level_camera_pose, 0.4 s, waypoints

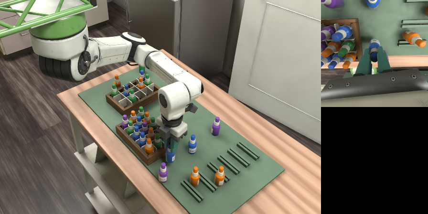R 38 874 760, 0 100 0, 74 0 -68, 18. Base. Camera 992, 0 67 74, 100 0 0
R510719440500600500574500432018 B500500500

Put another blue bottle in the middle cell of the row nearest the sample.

R505698454500600500597500478000
